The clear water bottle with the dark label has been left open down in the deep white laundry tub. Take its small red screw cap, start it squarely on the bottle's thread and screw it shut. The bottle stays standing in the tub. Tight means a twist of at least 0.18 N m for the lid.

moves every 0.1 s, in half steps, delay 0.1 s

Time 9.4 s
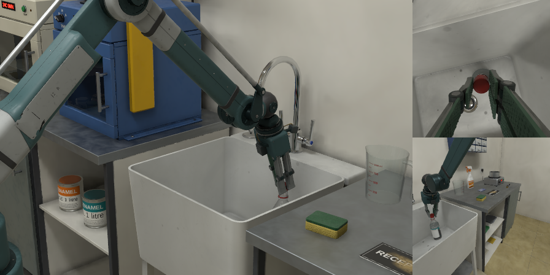C519 R567712738524595520545508411033e452547642

R509498509488500514500
R509502509486500516500
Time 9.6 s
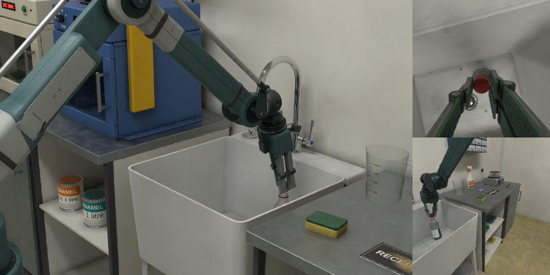C519 R568712739520597517544507411033e453549643

R507502507486500516500
R507502505486500514500
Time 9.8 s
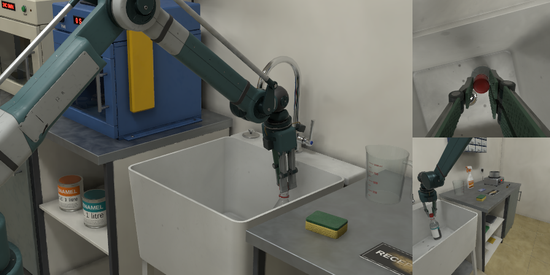C519 R569712740513599511544504410033e456553645

R505504503488500514500
R502506502490500512500
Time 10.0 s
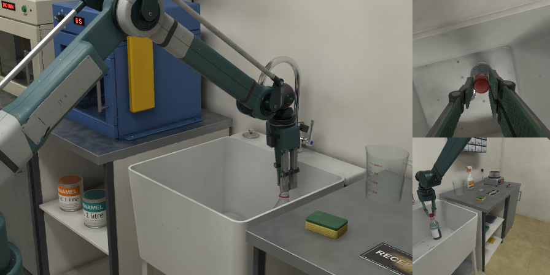C519 R569712741507600506544502410033e458557648

R500506500491500509500
R498506500495500507500
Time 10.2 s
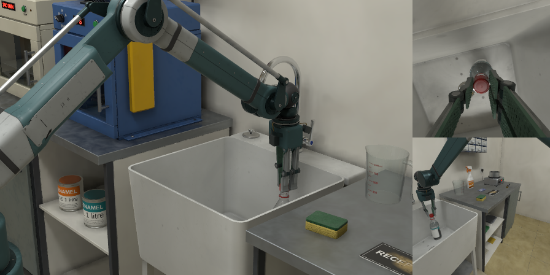C519 R569713741503600502544501410033e460561649

R498506498497500505500
R497510496
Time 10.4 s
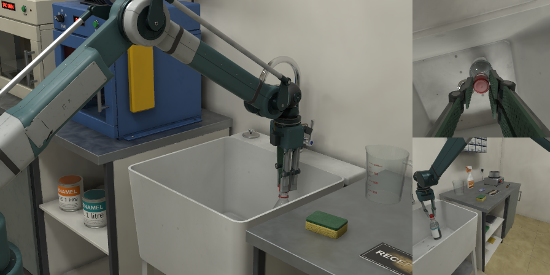C519 R569714740500600500544500410033e461564650

R497512496
R498514498
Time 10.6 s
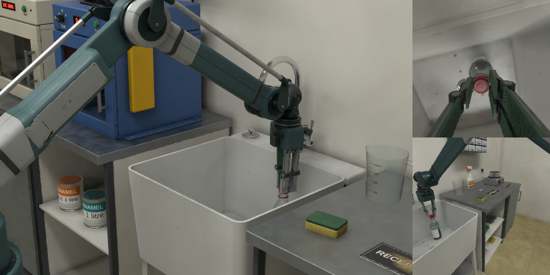C519 R569715740500600500544500410033e462564651

R500514500
hold
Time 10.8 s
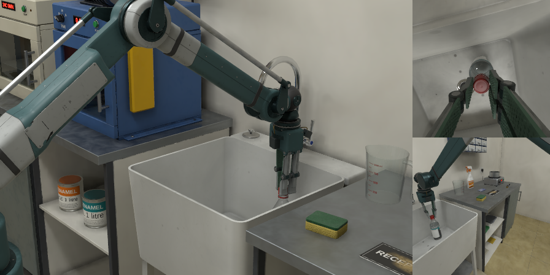C519 R569716740500600500544500410033e462565651

R500506500
hold
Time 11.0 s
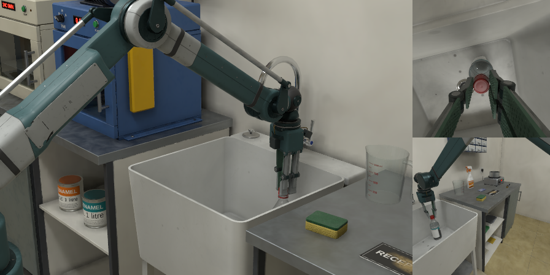C519 R569716740500600500544500410033e462565651

hold
R500510500500516500500
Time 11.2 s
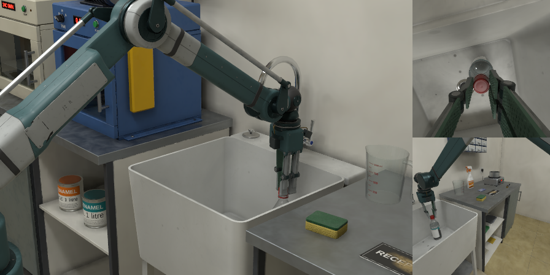C519 R569716740500600500544500410033e462565651

R500512500500534500500
R500512500500556500500
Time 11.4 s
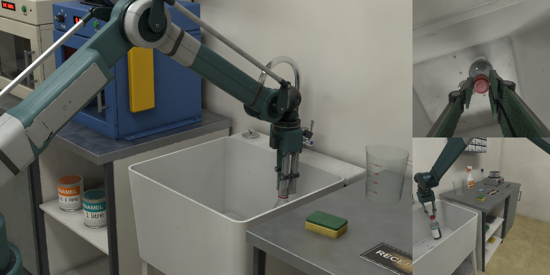C519 R569716740500600500536500407033e462565651

R500514500500574500500
R500514500500584500500
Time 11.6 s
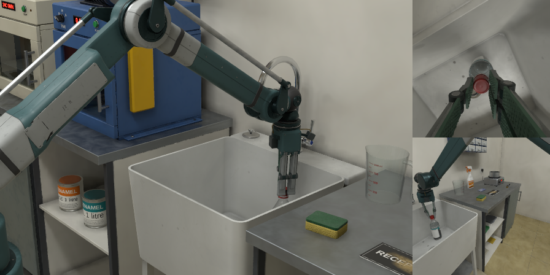C519 R569716740500600500513500401033e462565651

R500514500500590500500
R500514502500594500500
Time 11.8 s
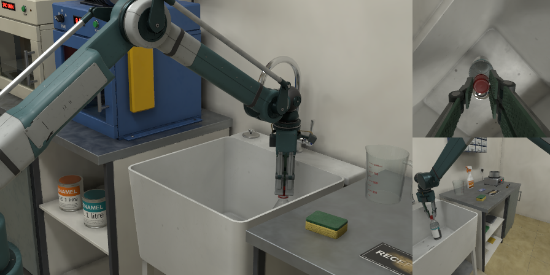C519 R569716740500600500480500402033e462565651

R500514502500594500500
R500514502500594500500
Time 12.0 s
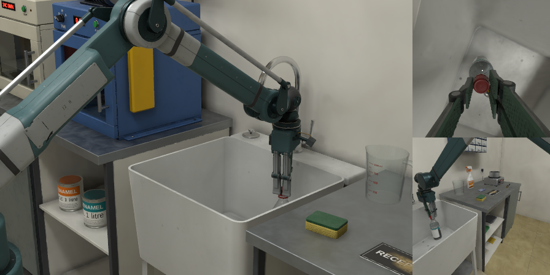C519 R569716740500600500447500415033e462565651

R500516500500594500500
R500516502500594500500
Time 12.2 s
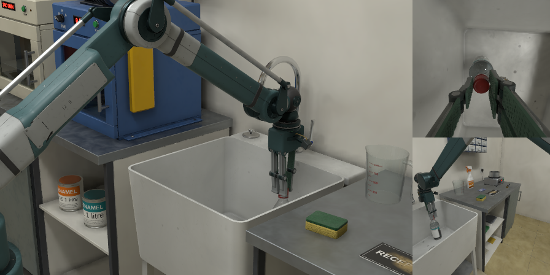C519 R569716740500600500420500439033e462565651

R500516502500594500500
R500516502500592500500
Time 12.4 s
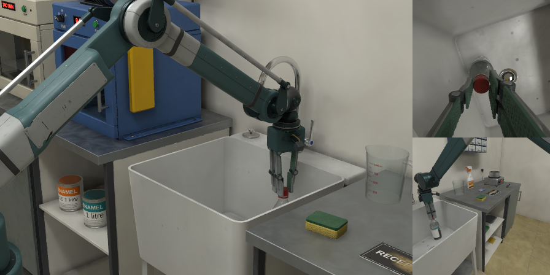C519 R568716740500600500404500471033e462565651

R502516502500592500500
R502518502500594500500
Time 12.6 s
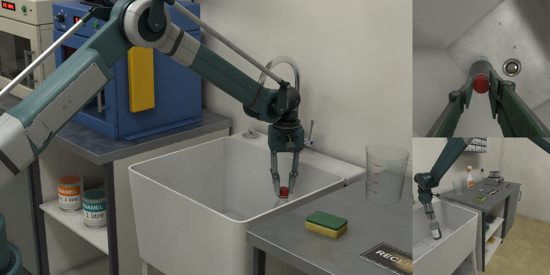C519 R568717739500600500400500506033e462565651

R500518502500594500500
R500518502500594500500
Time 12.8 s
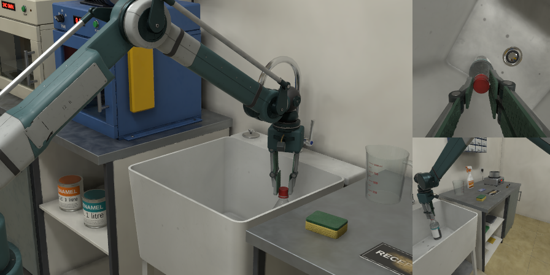C519 R568717740500600500409500541033e462565651

R502518502500594500500
R502518502502594500500
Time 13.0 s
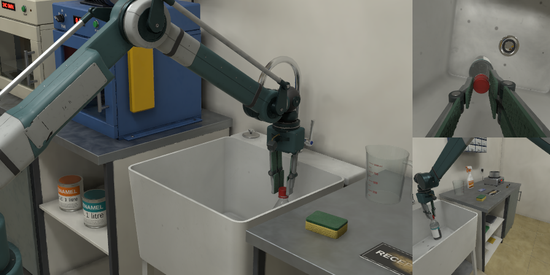C519 R568717740500600499429501570033e462565651

R502518502502592500500
R502520502500592500500
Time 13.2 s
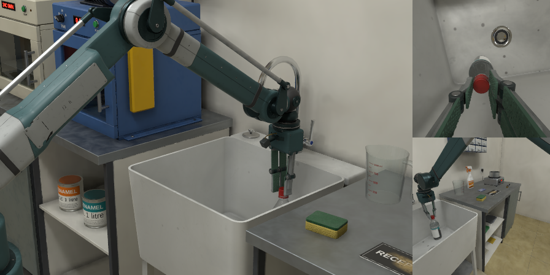C519 R568717740500600500457500591033e462565651

R502520502500594500500
R502520502502592500500
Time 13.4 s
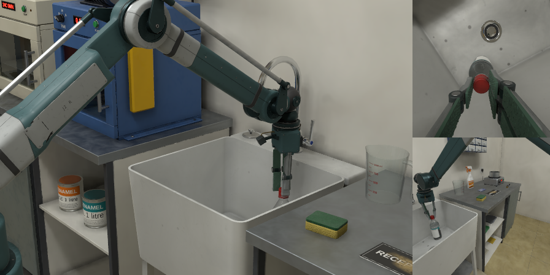C519 R568717740500600499491501600033e462565651

R502520502502586500500
R502520502500576500500
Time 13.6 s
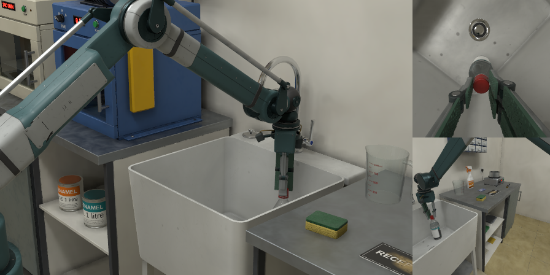C519 R568717740500600500533500594033e462565651

R502522502500564500500
R504522499502554500500
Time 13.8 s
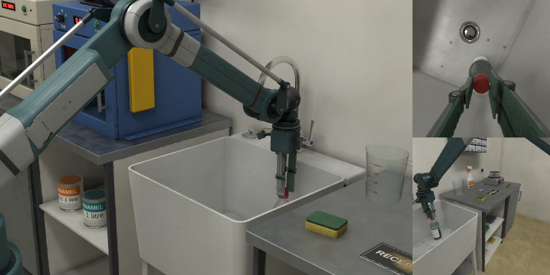C519 R568717740500600499551501586033e462565651

R504522499502546500500
R504522499500542500500
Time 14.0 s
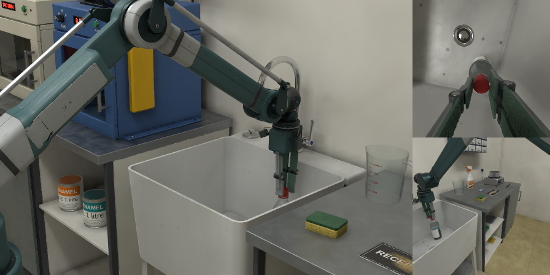C519 R568717740500600500566500575033e462565651

R502522502500538500500
R502524500502538500500
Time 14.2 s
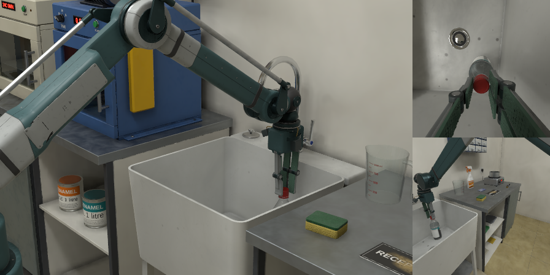C519 R568717740500600499578501562033e462566651

R500524500502538500500
R500524502500536500500
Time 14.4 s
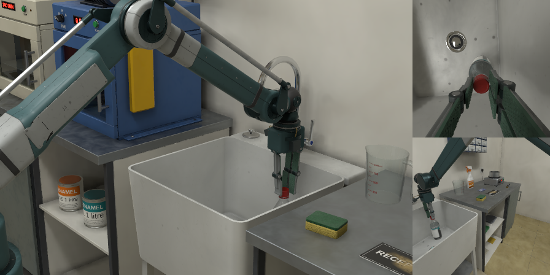C519 R568717740500600500585500553033e462566651

R500524502500534500500
R500524502502534500500
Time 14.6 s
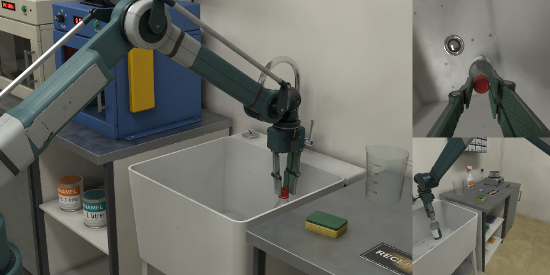C519 R568717740500600499591501542033e462566651

R500524502502534500500
R500524502502532500500
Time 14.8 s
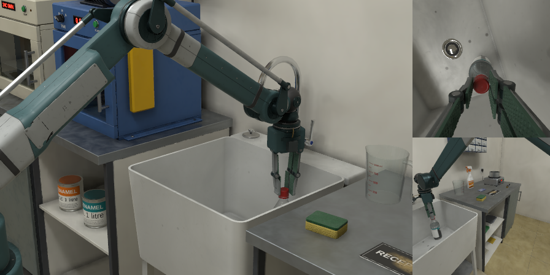C519 R568717740500600500595500530033e462566651

R501524504502530500500
R503524504500528500500
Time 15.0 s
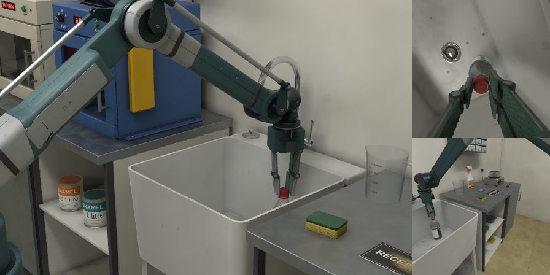C519 R568717740500600500598500520033e462566651

R503524504502524500500
R502524502502516500500
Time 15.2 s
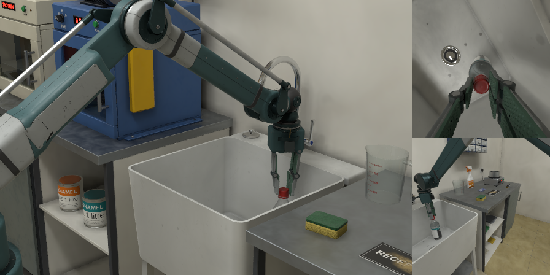C519 R568717740499600499599501510033e462566651

hold
hold
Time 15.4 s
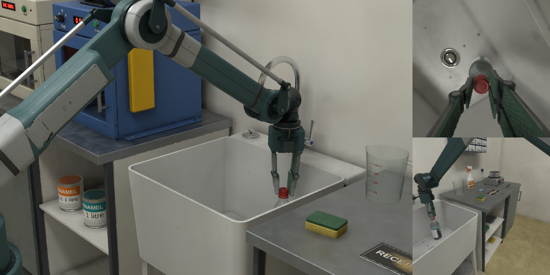C519 R568717740499600500600501506033e463566651

R500512502
R500502500500502498523
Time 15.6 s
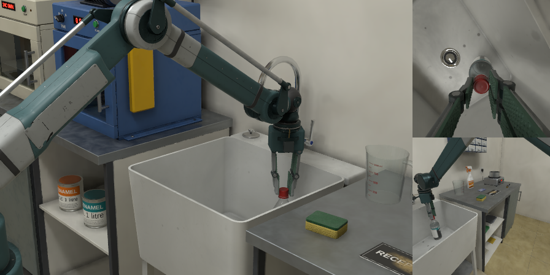C519 R568717740499600500600501506033e463566651

R500500500
R502500500502500500500
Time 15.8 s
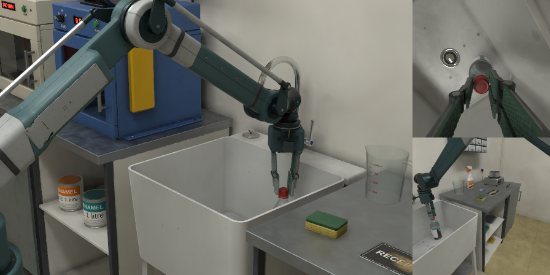C519 R568717740500600499600500505033e462565651

R502500500
hold
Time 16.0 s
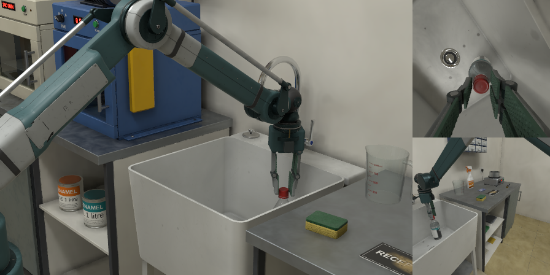C519 R569717740499600500600501505047e462565651

hold
R500498500
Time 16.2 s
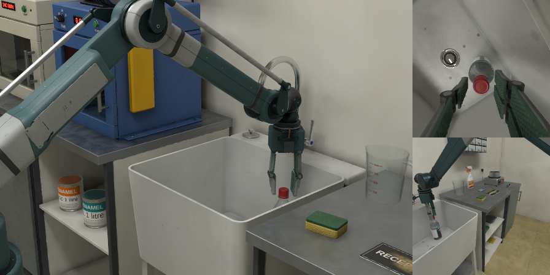C519 R568717740500600500600500505056e462565651

R500488500
R500472498
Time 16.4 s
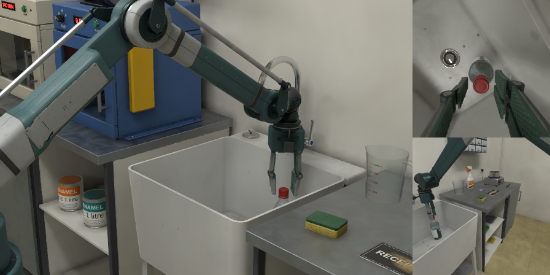C519 R568717740500600500600500505056e462565651

R496446490501500496500
R493428481505502493500
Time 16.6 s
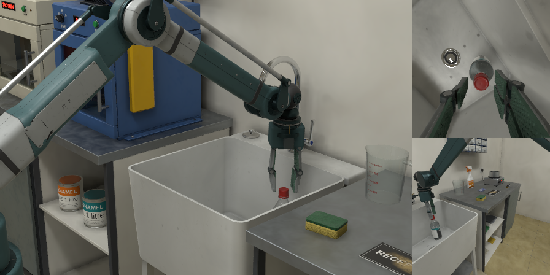C519 R568713740500600500600500505056e461563650

R488430461510504488500
R485446446515504481500
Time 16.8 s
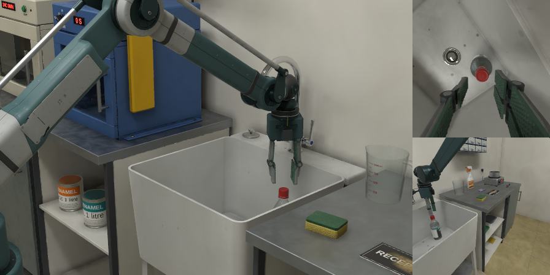C519 R567704737503600503600496504056e458557647

R480448434517504479534
R479446430519504477500
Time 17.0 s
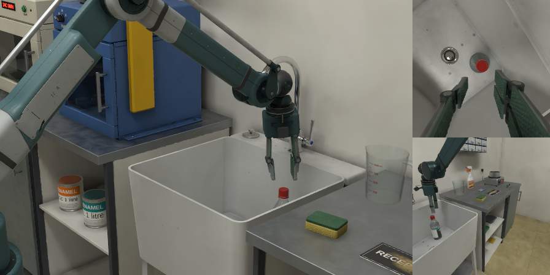C519 R565698730511599509599488502056e452546640

R479446430519504477500
R479446430517506477500
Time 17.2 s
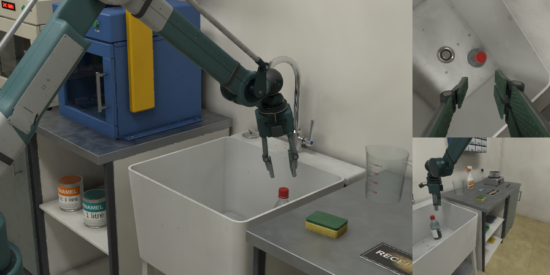C519 R562691721523596518597477499065e442531628

R482452436515506479500
R485464454510504484500
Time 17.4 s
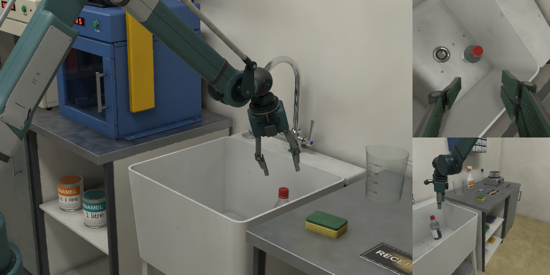C519 R561686715529593522596471496090e438527624

R491478471505502491500
R498492488
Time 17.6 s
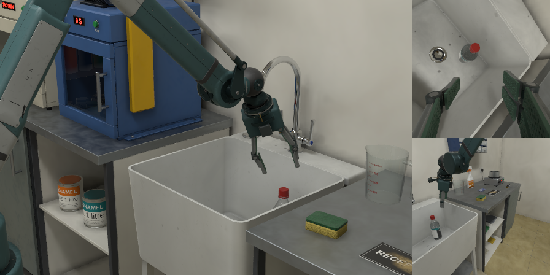C519 R559683710535590525594466493090e433521619

R499500496500500500500
R500502502
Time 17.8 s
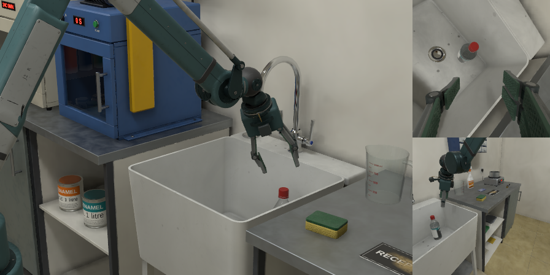C519 R559682709535590526594465493090e431520617

hold
R500500500
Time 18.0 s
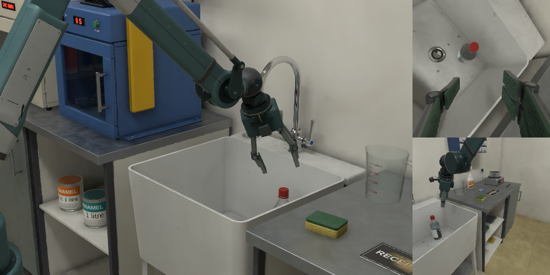C519 R559682709535590526594465493090e431520617

hold
hold
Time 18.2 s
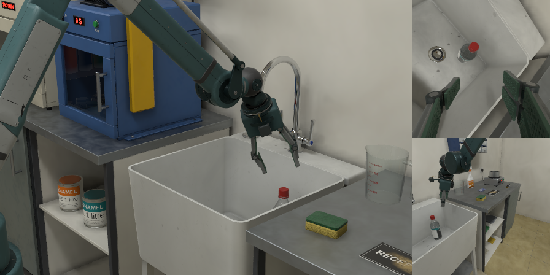C519 R559682709535590526594465493090e431520617

hold
hold
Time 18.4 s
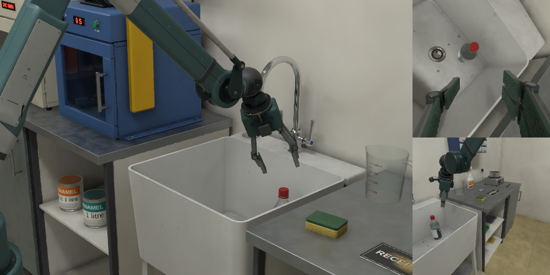C519 R559682709535590526594465493090e431520617

hold
hold
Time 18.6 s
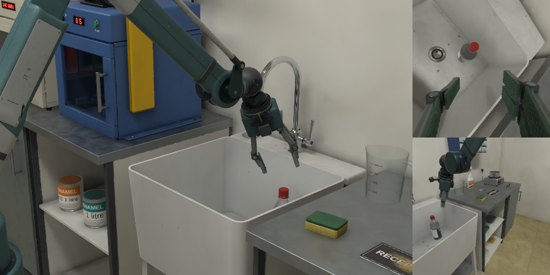C519 R559682709535590526594465493090e431520617

hold
hold
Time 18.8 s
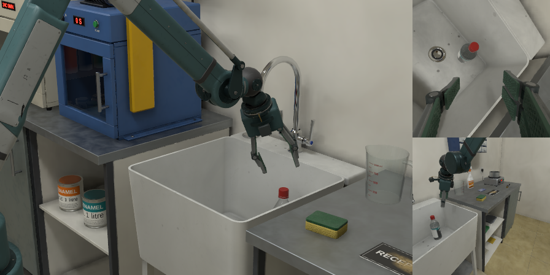C519 R559682709535590526594465493090e431520617

done
